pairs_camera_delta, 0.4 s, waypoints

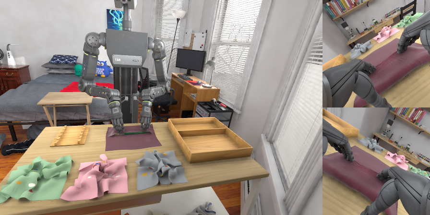R -232 110 953, 15 91 39, 26 34 -90, 81, tips 13 -11 103, 17 89 104, 3 89 105, -10 90 102, -23 87 86. L -124 106 986, -31 91 27, -25 -35 90, 81, tips 12 11 103, 17 -89 104, 3 -89 106, -10 -90 102, -24 -87 86. Base. Camera 499, 8 -93 -37

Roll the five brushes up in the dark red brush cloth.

R: position x=+2 y=+4 z=-9 rotation rx=+0.4 ry=-0.1 rz=+0.2 thumb thumb_x=+0 thumb_y=+0 thumb_z=+1 index index_x=+0 index_y=+1 index_z=+0 middle middle_x=+0 middle_y=-1 middle_z=+0 ring ring_x=+0 ring_y=+0 ring_z=+0 little little_x=+0 little_y=+1 little_z=-1 | L: position x=+3 y=+4 z=-11 rotation rx=+0.7 ry=+0.1 rz=+0.0 thumb thumb_x=+0 thumb_y=+0 thumb_z=+0 index index_x=+0 index_y=-1 index_z=-1 middle middle_x=+0 middle_y=-1 middle_z=+0 ring ring_x=-1 ring_y=+1 ring_z=+1 little little_x=+0 little_y=-1 little_z=-1 | base forward=+0 left=+0 turn_left=+0.0
